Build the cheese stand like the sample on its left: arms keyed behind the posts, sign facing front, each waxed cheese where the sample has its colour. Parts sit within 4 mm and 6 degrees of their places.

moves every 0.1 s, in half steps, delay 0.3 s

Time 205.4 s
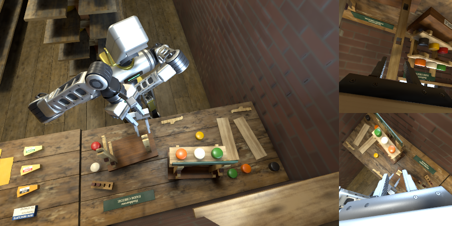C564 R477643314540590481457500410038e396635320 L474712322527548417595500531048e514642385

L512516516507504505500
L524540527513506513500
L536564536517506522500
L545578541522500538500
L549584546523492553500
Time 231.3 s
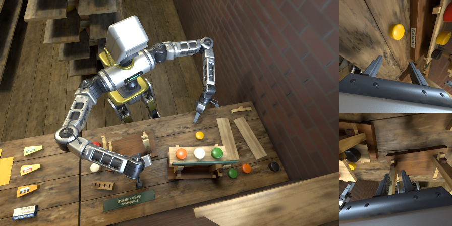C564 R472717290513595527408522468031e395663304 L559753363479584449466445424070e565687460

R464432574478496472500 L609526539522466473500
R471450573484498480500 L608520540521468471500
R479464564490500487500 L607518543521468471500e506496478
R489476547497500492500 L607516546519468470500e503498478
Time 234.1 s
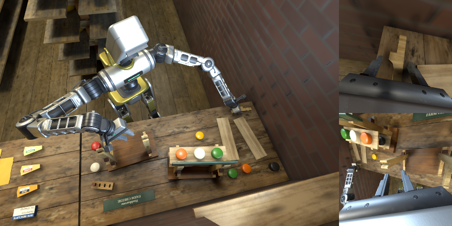C564 R460690312545589505420543458031e367663314 L646778397567573510514500401070e565700433

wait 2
L500500500500500500460
L500500500500500500460
L500500500500500500460
L500500500500500500490
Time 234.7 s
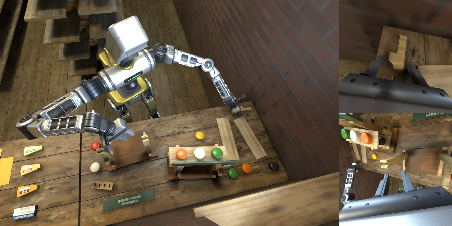C564 R460690312545589505420543458031e367663314 L646778396567573510514500401066e565700433

L500500500500500500490
L500500500500500500490
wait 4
L500486500
L499466498
L490438497499500498500
L476420498e508446549
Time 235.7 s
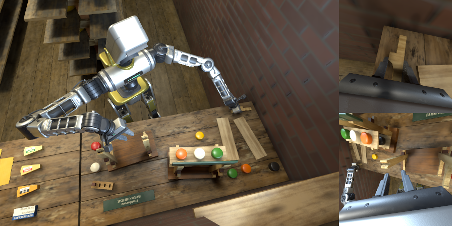C564 R460690312545589505420543458031e367663314 L646778396567573510514500401039e565700434

L457422488492504499500e506448559
L441440473484508500500e500458561
L426466451477516503500
L415488434474524505500
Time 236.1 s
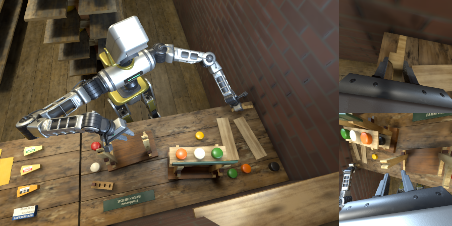C564 R460690312545589505420543458031e367664314 L643765396568573508514499401039e567690444

L408500425474530505500
L402506424475536504500
L399508426478540502500e496504521
L397508430479542499500e497504515
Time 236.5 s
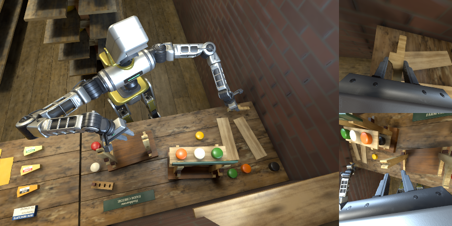C564 R460690312545589505420543458031e367663314 L626758385566574487500482402039e566687454

L393506431480542498500
L389506437482542496500
L389504439482544496500
L387502443482544496500
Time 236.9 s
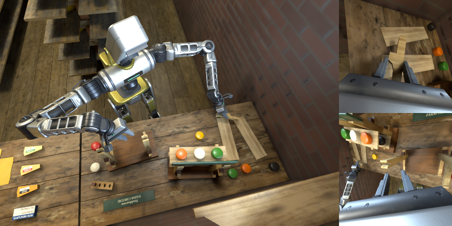C564 R460690312545589505420543458031e367664314 L605760369557570457473467410039e565689457

L383498447482542496500e499518493
L381496451483542495500e501514489
R500500500 L379492455485542497500e501516489
L378490461483542498500e500520487
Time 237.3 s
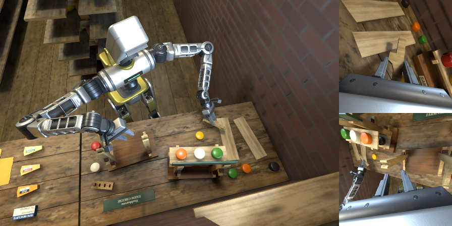C564 R460690312545589505420543458031e367663314 L581760357542561433446457428039e565693457

L376484465484542500500
L375480471486542501500
L373474475485540504500
L374472482485540507500
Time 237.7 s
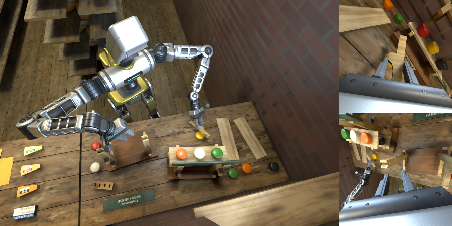C564 R460690312545589505420543458031e367664314 L554758348520551416426451453039e565697454

L375468486485538510500e500518480
L377466492485536514500e498520478
L376460498486532521500e497524480
L378456504487530525500e494532482
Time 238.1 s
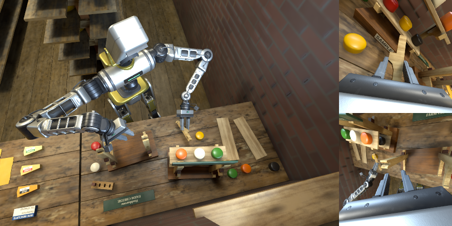C564 R460689312545589505420543458031e367663314 L528753344492542410418445482039e565701450

L379452508487526533500e488542481
L382450511491522540500
L383448516494516551500
L387450515498510560500
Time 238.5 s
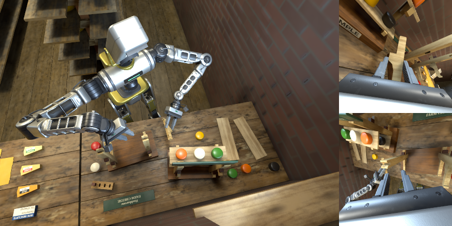C564 R460690312545589505420543458031e367664314 L501744344465529411427432506039e563708446

L399460508509502567500
L418474496516496569500e433602489
L446488479518494559500e431592493
L471498467515494545500e441568490
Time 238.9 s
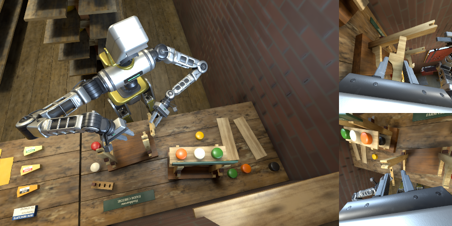C564 R460689312545589505420543458031e367663314 L477734347449510415460410514039e556725442

L494500467510496525500e466536489
L509498475504496512500
L510498490
L503500498
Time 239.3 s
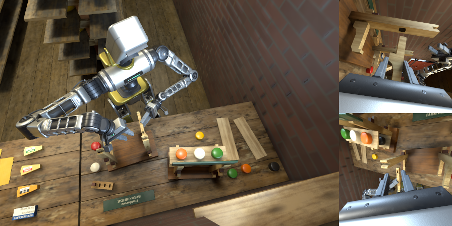C564 R460689312545589505420543458031e367663314 L467731342450500413497400501039e544740440

L500500500500500500500
hold
L500500500
L504502499
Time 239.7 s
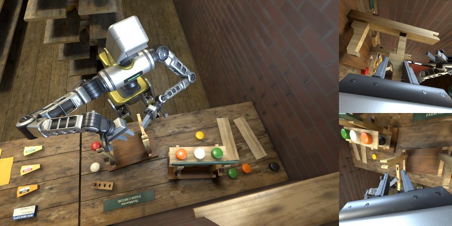C564 R460689312545589505420543458031e367663314 L468731340452500413500400500039e543740440

L506502498
L505502493
L503500490
L503500488
L504500489
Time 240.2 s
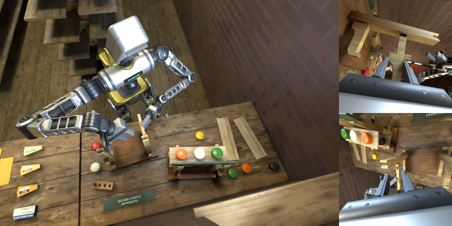C564 R460689312545589505420543458031e367663313 L469731339452500413500400500039e544740440

L504500489
L504500489
L504500489
L504500489
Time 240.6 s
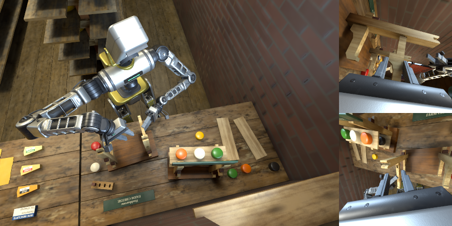C564 R460689312545589505420543458031e367663313 L470731337451500413500400500039e544740438

L504500489
L504500489
L503502490
L501502489
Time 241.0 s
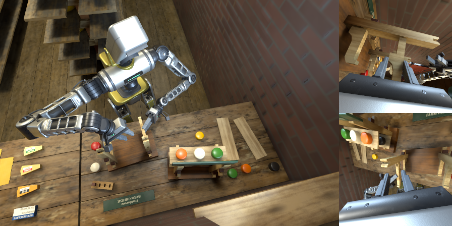C564 R460689312545589505420543458031e367663313 L470731334451499413500400500039e544739436

L503502488
L504502489
L504502489
L504502489
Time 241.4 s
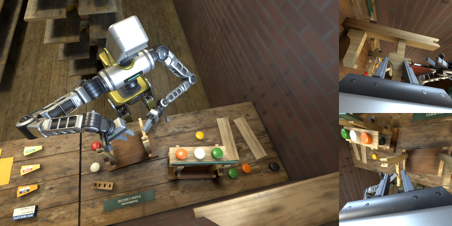C564 R460689312545589505420543458031e367663314 L471731332451499413500400501039e544739435

L505502486
L506502485
L500500500500500500500
L500502500
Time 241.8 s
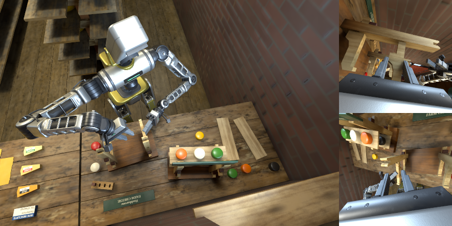C564 R460689312545589505420543458031e367663314 L472731330451499413500400501039e544739433

hold
hold
hold
hold
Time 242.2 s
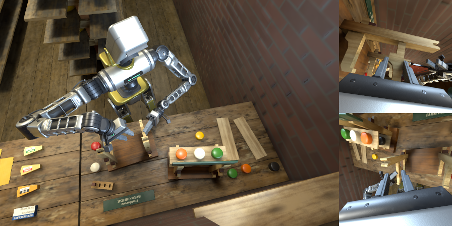C564 R460689312545589505420543458031e367663313 L471731330451499413500400501039e544739433

hold
L501504494502500499500
L503504490
L505504486
L505504483503498500500
L506504482
L505504481
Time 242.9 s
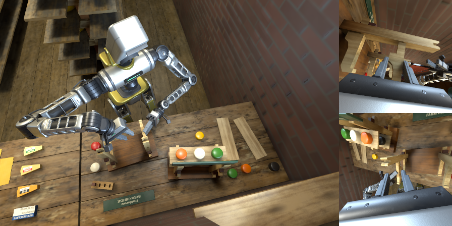C564 R460689313545589505420543458031e367663314 L472731330450499413500400501039e545738433

L507504479
L505504481
L505504483
L506504482
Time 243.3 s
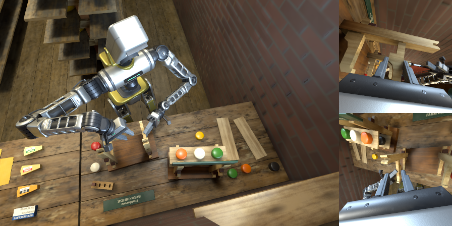C564 R460689313545589505420542458031e367663314 L472731327451499413500400501039e545738431

L505504481
L505504481
L505504481
L505504481
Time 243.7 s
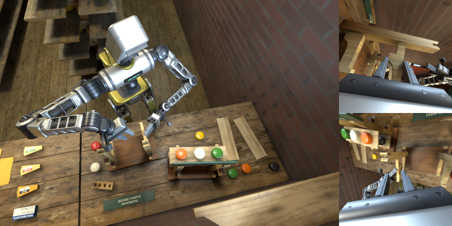C564 R460689313545589505420542458031e367663314 L473731325451499413500400501039e545737429

L505504481
L504504482
L502504480
L502504480
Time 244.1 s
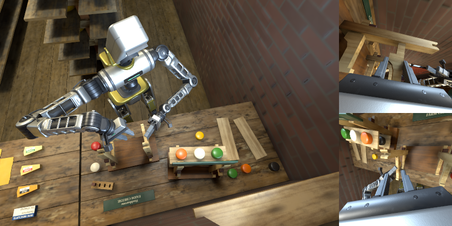C564 R460689313545589505420542458031e367663314 L474731323451499413500400500039e545737428

L501504482
L500504484
L500504484
hold
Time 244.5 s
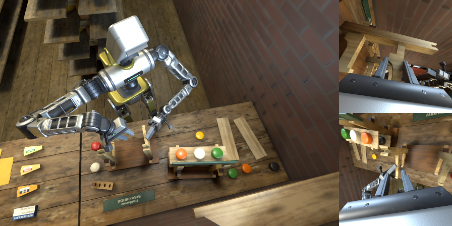C564 R460689313545589505420542458031e367663314 L475731320451499413500400501039e545736426

hold
hold
L499500498500500500500
hold
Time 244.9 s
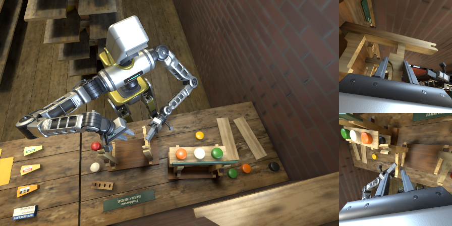C564 R460689313545589505420542458031e367663314 L476731319451499413500400501039e545736425

hold
hold
L500500500
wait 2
L499500498
L500500500
hold
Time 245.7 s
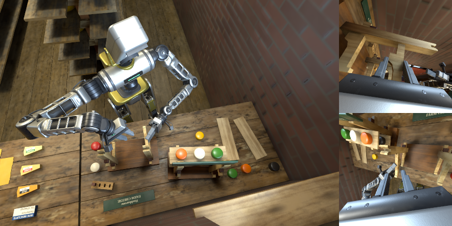C564 R460689312545589505420543458031e367663313 L476731320451500413500400500039e545736425

hold
hold
hold
L499500498500500500519
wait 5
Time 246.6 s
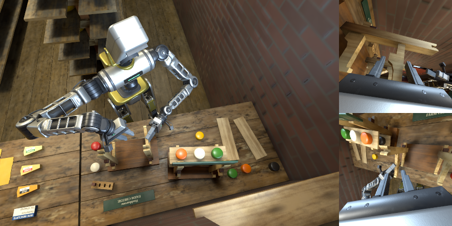C564 R460689312545589505420543458031e367663313 L476731319451500413500400500058e545736425

L500500500500500500460
L500500500500500500460
L500500500500500500460
L500500500500500500490
L500500500500500500490
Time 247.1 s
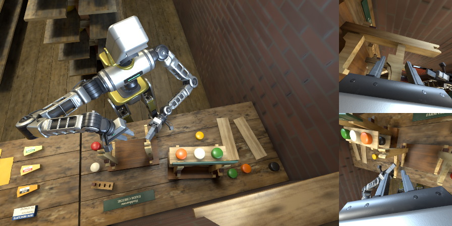C564 R460689312545589505420543458031e367663313 L476731319451500413500400500039e545736425

L500500500500500500490
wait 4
L499500498
L498502494503502500500
L498502494
L500502497503504500500
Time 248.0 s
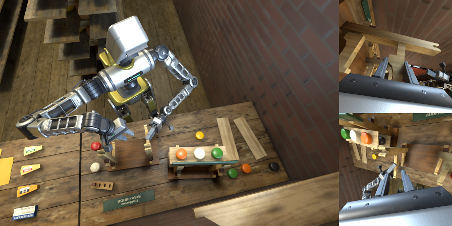C564 R460689312545589505420543458031e367663314 L476731319451500413500400500039e545736425

L500502500503504500500
L502502499504504499500
L502502496
L502502493
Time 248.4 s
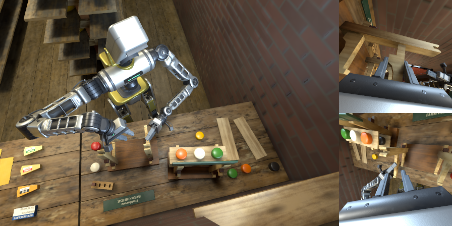C564 R460689312545589505420543458031e367663314 L476731319449501414500400499039e547734424

L503502490503500500500
L503502488
L503504488
L501504489
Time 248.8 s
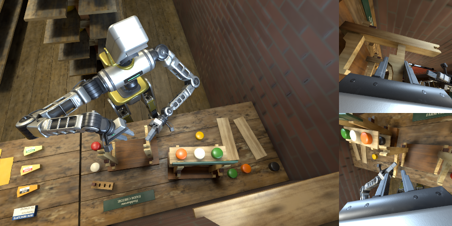C564 R460689312545589505420543458031e367663313 L476731318448502415500400498039e548732422

L501504489
L500504487
L500504490
hold
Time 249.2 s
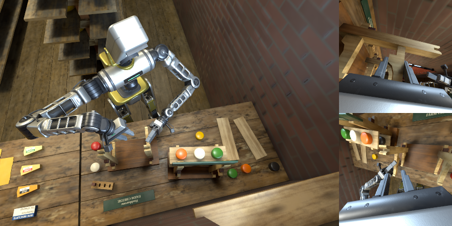C564 R460689312545589505420543458031e367663313 L476731316448502415500400498039e547731421

L500504497
hold
hold
L500504497
L501504492
